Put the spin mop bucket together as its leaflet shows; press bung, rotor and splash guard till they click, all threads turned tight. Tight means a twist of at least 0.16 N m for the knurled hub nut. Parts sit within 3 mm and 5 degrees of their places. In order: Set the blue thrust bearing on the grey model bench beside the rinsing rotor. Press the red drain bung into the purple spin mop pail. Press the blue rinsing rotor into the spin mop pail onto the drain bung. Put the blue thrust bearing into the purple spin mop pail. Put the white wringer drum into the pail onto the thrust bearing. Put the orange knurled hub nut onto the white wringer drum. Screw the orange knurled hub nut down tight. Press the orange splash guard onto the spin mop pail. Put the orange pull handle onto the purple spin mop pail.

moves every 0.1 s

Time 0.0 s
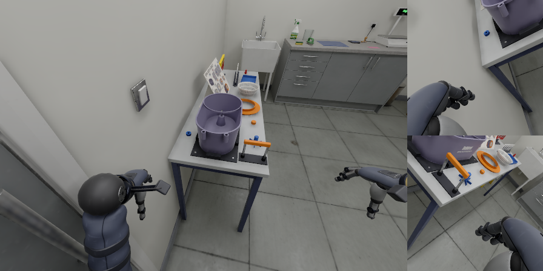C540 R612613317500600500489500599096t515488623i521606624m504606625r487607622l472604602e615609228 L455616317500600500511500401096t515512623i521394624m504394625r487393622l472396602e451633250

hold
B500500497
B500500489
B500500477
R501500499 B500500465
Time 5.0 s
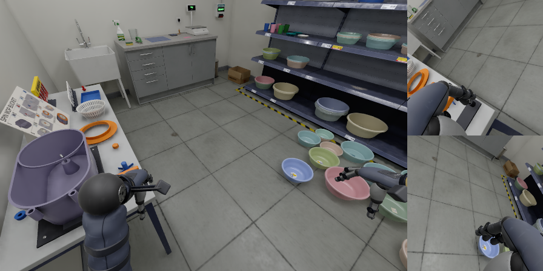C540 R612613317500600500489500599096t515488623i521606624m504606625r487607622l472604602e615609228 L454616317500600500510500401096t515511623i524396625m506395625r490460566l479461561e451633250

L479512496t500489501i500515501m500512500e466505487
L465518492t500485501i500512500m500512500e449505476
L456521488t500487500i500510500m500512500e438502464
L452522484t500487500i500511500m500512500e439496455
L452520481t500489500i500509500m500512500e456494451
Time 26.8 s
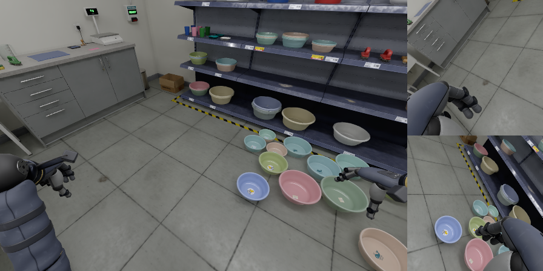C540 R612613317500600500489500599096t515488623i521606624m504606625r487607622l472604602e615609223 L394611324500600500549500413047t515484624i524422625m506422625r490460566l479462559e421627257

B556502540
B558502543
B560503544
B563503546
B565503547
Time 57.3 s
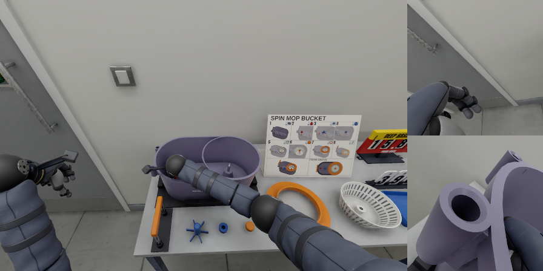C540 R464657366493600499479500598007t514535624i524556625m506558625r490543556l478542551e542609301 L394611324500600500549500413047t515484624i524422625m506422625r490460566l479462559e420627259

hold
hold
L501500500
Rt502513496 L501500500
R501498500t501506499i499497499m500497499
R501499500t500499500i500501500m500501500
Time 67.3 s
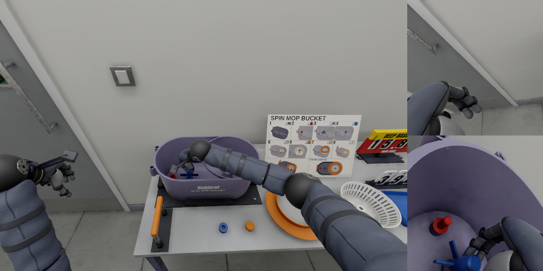C540 R483647367512599504436505577016t516531624i524563625m507562625r490543556l478542551e565597310 L394611324500600500549500413047t515484624i524422625m506422625r490460566l479462559e420627259

R500513500
R500511500
hold
hold
hold
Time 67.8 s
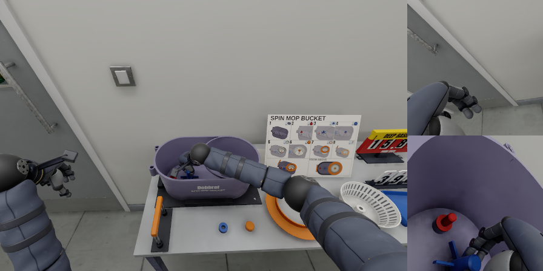C540 R483651367512599504436504577016t516531624i524563625m507562625r490543556l478542551e564599309 L394611324500600500549500413047t515484624i524422625m506422625r490460566l479462559e420627259

R500506499t503522492i498487495m499490496
R501510499t504527489i497484494m499488494
R502513498t504528489
R503517498m500488495
R503520498t503528489i498486495m500487495
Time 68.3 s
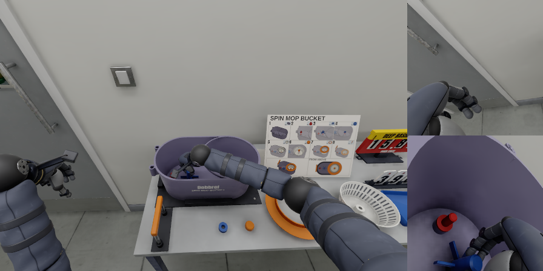C540 R483652368511599506436503577015t515532624i523562625m506562624r490543556l478542551e564600310 L394611324500600500549500413047t515484624i524422625m506422625r490460566l479462559e420627260

R504523498
R503523497
R503522497
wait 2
R502514498
R501507499
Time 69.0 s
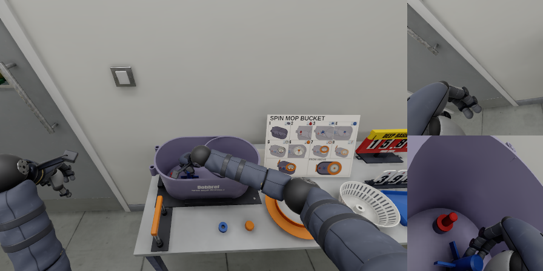C540 R483652368511599506436502577015t514532624i524562625m506562624r490543556l478542551e564600310 L394611324500600500549500413047t515484624i524422625m506422625r490460566l479462559e420627260

R500502500
R500497500
R499496499
hold
hold
R499499499t502522492i498489497m499490496
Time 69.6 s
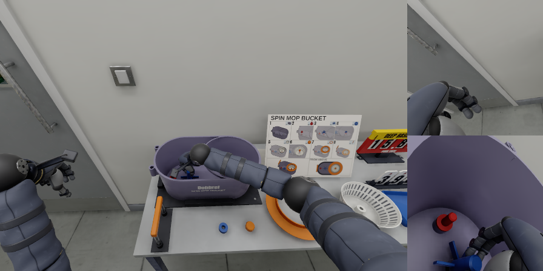C540 R483651367512599504436505577015t515531624i524562625m506562625r490543556l478542551e564599309 L394611324500600500549500413047t515484624i524422625m506422625r490460566l479462559e420627259

R499500500500499500500t501508498i499496499m500497499
R500500500500498500500t500499500i500501500m500501500
R500498500t500498500i500502500m501503500
R500486500t500497500i500503500m500504500e502491505
R500472499500499500500t500497500i500504500m500504500
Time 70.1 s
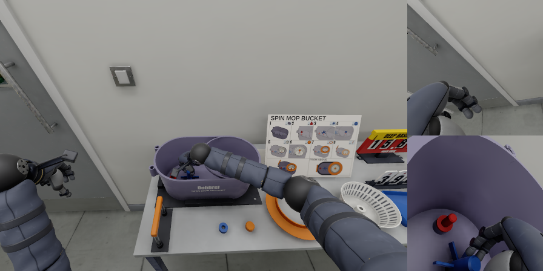C540 R483649367512599504435504576021t515528624i524564625m507565625r490543556l478542551e565598309 L394611324500600500549500413047t515484624i524422625m506422625r490460566l479462559e420627259

R502458497500496500500t500488500i500512500m500511500r500498504l500499501
R505451493499493501500t500488500i500512500m500512500l501498505
R510450486499490501500r500498507l500499504
R516454478499488501500r500500504l500499503
R522462470498486502500t500499500r500500504l500500502
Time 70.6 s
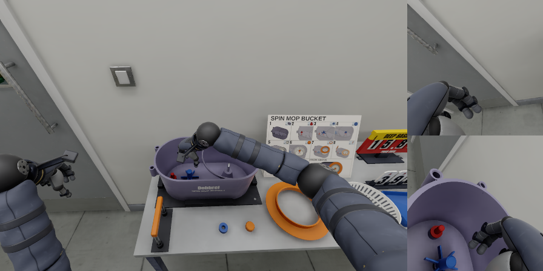C540 R487625361509599506424503565047t515516624i524577625m506577625r490541562l478540555e574589313 L394612324500600500549500413047t515484624i524422625m506422625r490460566l479462559e420627259

R526471463498484502500r500500502e539489492
R529481458498483502500r500500502l501500502e542492487
R530490455498482502500r500500502e542495482
R530498454497482502500l500500502
R530505455497482501500r500499501
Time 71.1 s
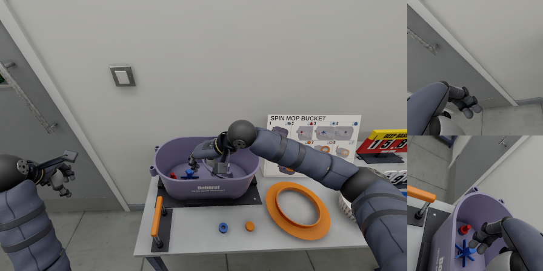C540 R502615339504600505408502539047t515515624i524578625m506578625r490541565l479540558e596585305 L394611324500600500549500413047t515484624i524422625m506422625r490460566l479462559e420627259

R530514456497482501500r500499501l500500501
R528523459497482501500
R524533464497484501500
R520541470497486501500
R514547479498488501500
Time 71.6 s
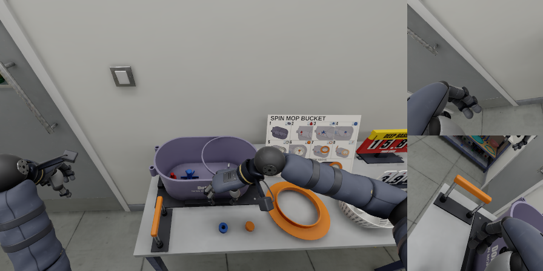C540 R515629318501600502400501509047t515516624i524578625m506578625r490540566l478540559e612587289 L394611324500600500549500413047t515484624i524422625m506422625r490460566l479462559e420627259

R509549486498490501500
R505541493499493501500
R502530497499495500500
R500516499
hold
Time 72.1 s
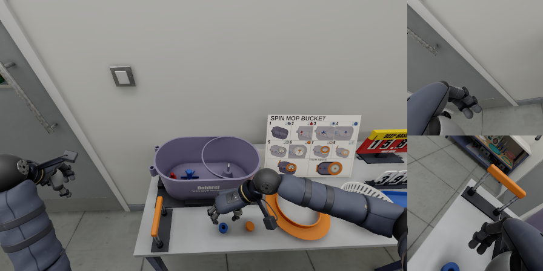C540 R518648314500600500400500496047t515516624i524578625m506578625r490540566l478540559e613593284 L394612324500600500549500413047t515484624i524422625m506422625r490460566l479462559e420627259

hold
hold
hold
R500511500
R500522500
R500530500
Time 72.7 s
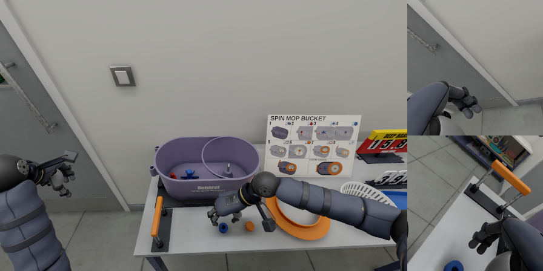C540 R518652314500600500400500496047t515516624i524578625m506578625r490540566l478540559e612595284 L394612324500600500549500413047t515484624i524422625m506422625r490460566l479462559e420627259

R500532500
R500528500
R500521500
R500511500
hold
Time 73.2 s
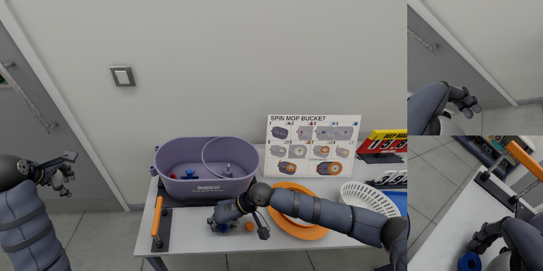C540 R518665314500600500400500496047t515516624i524578625m506578625r490540566l478540559e610599282 L394612324500600500549500413047t515484624i524422625m506422625r490460566l479462559e420627259

hold
Rt500505500i500496500m500496500
Ri500495500m500495500
Rt500505500
Rt500505500i500495500m500495500
Rt500504500i500495500m500495500
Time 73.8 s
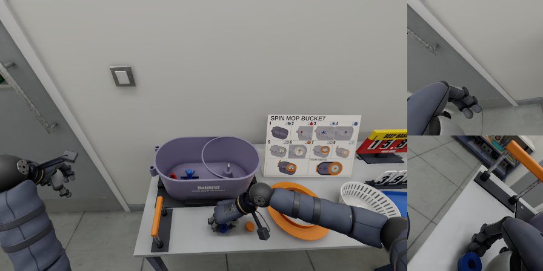C540 R518665314500600500400500496036t515521625i524572625m506572625r490540566l478540559e610599282 L394612324500600500549500413047t515484624i524422625m506422625r490460566l479462559e420627259

Rt500504500i500495500
Rt500505500i500495500m500495500
Rt500505500i500495500m500495500
Rt500500499i499500500
Rt500506498i499498499m500499499
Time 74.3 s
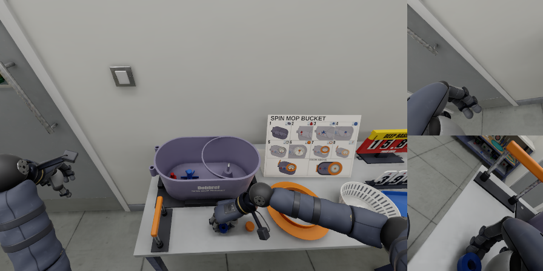C540 R518665314500600500400500496028t515523625i524567626m506566626r490540566l478540559e610599282 L394612324500600500549500413047t515484624i524422625m506422625r490460566l479462559e420627259

Rt501515496i499494498m500496498r500500497l501500498
Rt502522495i499490498m500493497
R500498500t502521495i499490498m499491497r500500497l501500497
R500486500500501500500i498489497r500500497
R500471500500503500500r500500497l500500498
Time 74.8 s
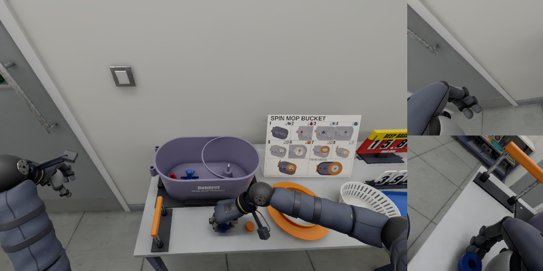C540 R518663314500600500400500497026t515526624i524567626m506567625r490540563l479540556e611599282 L394612324500600500549500413047t515484624i524422625m506422625r490460566l479462559e420627259

R500458502500508500500r500500497l500500498e511482503
R501450503500513500500r500500497l500501498
R501446506500514500500
R502446509500515500500r500501497l500501498
R502447516500515500500
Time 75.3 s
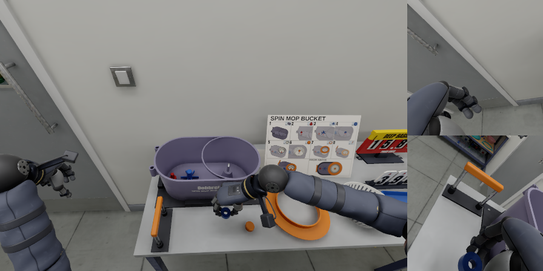C540 R518636317500600500402500519026t515526624i524567625m505566625r490540559l479541553e616589284 L394612324500600500549500413047t515484624i524422625m506422625r490460566l479462559e420627259

R503450523500515500500
R505458532500515500500r500501499l500501498
R507468540500515500500
R508481548499515500500
R508494553500515500500r499501499
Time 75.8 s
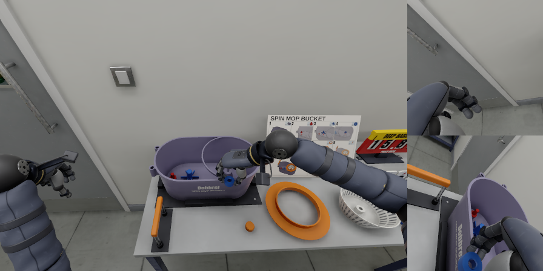C540 R521616336500600500411500546026t515526624i524567625m505566625r490542557l478542551e613583291 L394612324500600500549500413047t515484624i524422625m506422625r490460566l479462559e420627259

R508506554500515500500
R508515553500515500500
R508521550501515500500
R508524546501514500500
R506525534501512500500
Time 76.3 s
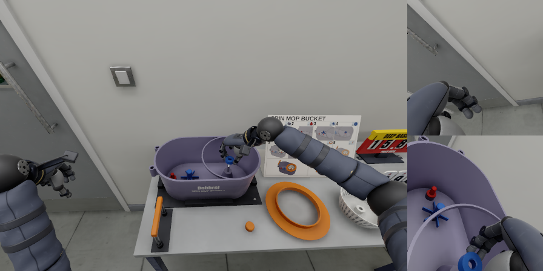C540 R526624363499600499427500568026t515526624i524567625m505566625r490542556l478542551e605587297 L394612324500600500549500413047t515484624i524422625m506422625r490460566l479462559e420627259

R503522520501508499500e492506504
R501514508501504499500e497502502
hold
hold
hold
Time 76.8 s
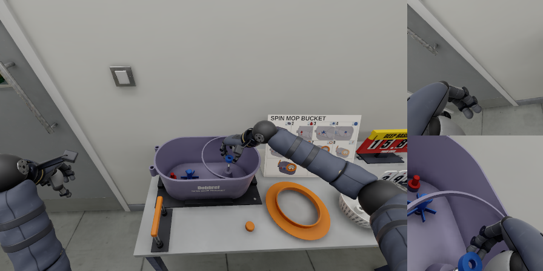C540 R526629369500600500433500574026t515526624i524567625m505566625r490542556l478542551e603588299 L394611324500600500549500413047t515484624i524422625m506422625r490460566l479462559e420627259

R501508499500500501500t501519495r500501500
R501514499500500502500
R501515499
R501511500
R500510500
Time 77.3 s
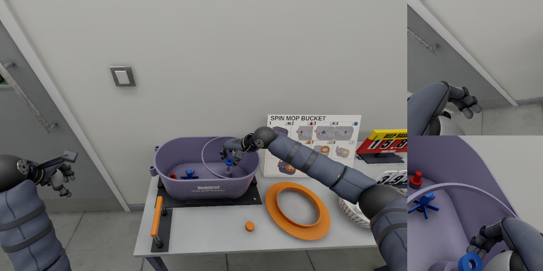C540 R527635369498600500433498574026t514526624i524567625m505566625r490543556l478542551e603590297 L394611324500600500549500413047t515484624i524422625m506422625r490460566l479462559e420627259

R500510500 L500500500
R500512500
R500512499
R500508499
hold
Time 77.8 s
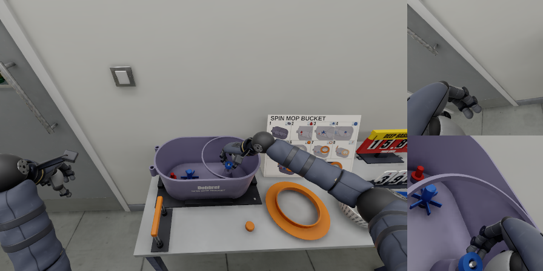C540 R527640369498600501433498574025t514526624i524567625m505566625r490543556l478542551e602592296 L394611324500600500549500413047t515484624i524422625m506422625r490460566l479462559e420627259

hold
R500502500t501515496i499492498m500493497
R500499500500499500500t500505499i500497499m500498499
R501492499501500500500t500499500i500501500m500501500
R501485499502501501500t500498500i500502500m500502500
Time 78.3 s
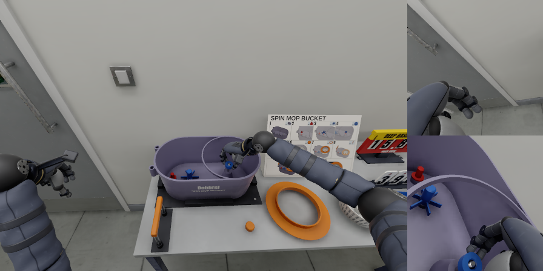C540 R527638368498600501433497574029t514524625i524568625m505568625r490543556l478542551e603592296 L394612324500600500549500413047t515484624i524422625m506422625r490460566l479462559e420627259

R500486500t500497500i500503500m500503500
R501494499501500500500t500496500i500504500m500504500
Rt501496500i500505500m500505500r500498503l500498504
R500501500r500497504l500499503
Rm501502500r500498506l501498506
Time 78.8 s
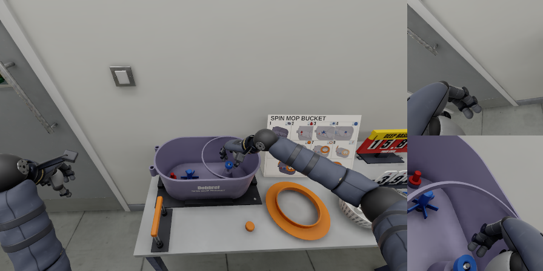C540 R527635368497600503433496574038t514520624i524573625m506573625r490540559l478540554e604591295 L394611324500600500549500413047t515484624i524422625m506422625r490460566l479462559e420627259

Rl501499502
R500500500t501510500i500491500m501492500r500500506l501499505
Rt501513500i500488500m500489500
Rt500512500i500488500m500488500
Rt501509498i499495499m500496499r500501500
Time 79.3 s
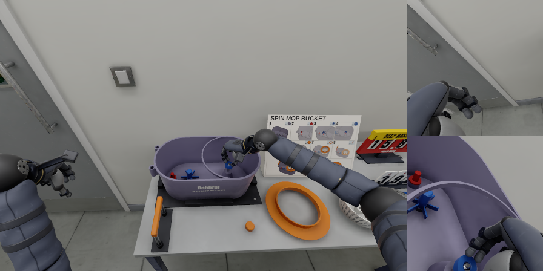C540 R527635369497600503433496574015t515532624i524562625m506562625r490540566l479539559e604591296 L394611324500600500549500413047t515484624i524422625m506422625r490460566l479462559e420627259

Rt500501500i500497500m500498500r500500501
Rt501508498i499495499m500496499r500500499
Rt502520492i498489496m499489496r500500497l500500498
Rt500503499i500498499m500498499r500500499l500500501
R500503500t499492503i501504502m500503502r500500501l500500501
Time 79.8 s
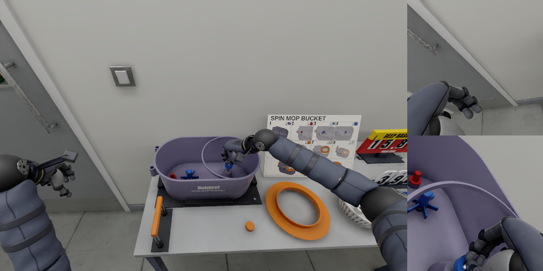C540 R527635369497600503433496574000t516543621i523556624m506556623r490540564l479539559e604591296 L394611324500600500549500413047t515484624i524422625m506422625r490460566l479462559e420627259

R501507499t499489504i501505502
R501511498
R502515498t499495502
R502519498t499495501i500503501
R502521499t499494501m500502501
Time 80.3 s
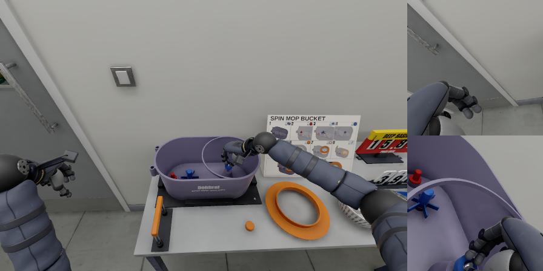C540 R527638369496600505433494574007t515537624i523558625m506559624r490540566l479539560e604592296 L394611324500600500549500413047t515484624i524422625m506422625r490460566l479462559e420627260

R502522499i501503501
Rt499493502m501503502
Rt499492502i501504501
hold
Rt499491502i501505502m500504502
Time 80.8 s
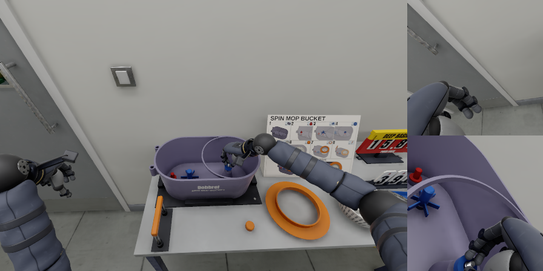C540 R527639369496600505433494574007t515536623i524558624m507559624r490540566l479539560e604593296 L394611324500600500549500413047t515484624i524422625m506422625r490460566l479462559e420627260

R503517498
R503520497t499490502i501506502
R504523497t499490503
R504525497m500504503
R503525498t500490503i501506502
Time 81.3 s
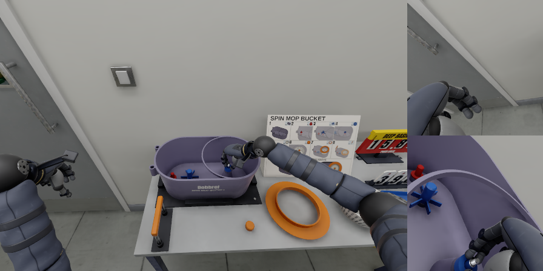C540 R527642369496600505433494574012t514533625i524560625m506560625r490540566l479539560e604594295 L394611324500600500549500413047t515484624i524422625m506422625r490460566l479462559e420627260

Rm500503502
hold
R503517498
Ri501506501
Rt501493501
R503520498
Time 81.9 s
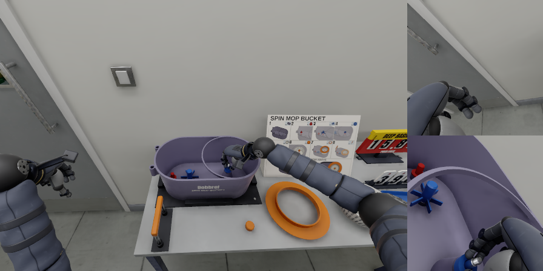C540 R527643369496600505433494574012t515533625i524560625m506560625r490540566l479539560e603594295 L394611324500600500549500413047t515484624i524422625m506422625r490460566l479462559e420627260

R503522499
R503523498
R503523498t500493501
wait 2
Rt500494501i502505502
R503522498
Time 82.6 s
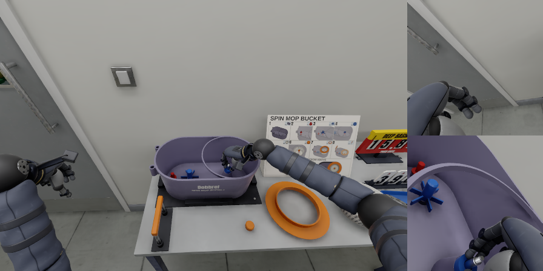C540 R527644370496600505433493574012t515532624i524560625m506560625r490540566l479539560e603595295 L394611324500600500549500413047t515484624i524422625m506422625r490460566l479462559e420627260

R502519498t500488501i501512502m501510502
R501509499497501499500t500478500i502522501m501521501
R500497500t500472499i502529500m501527500
R499484502499502499500t500487499i501529499m500525499
R500470503500504499500t500501500i499504499m499506499
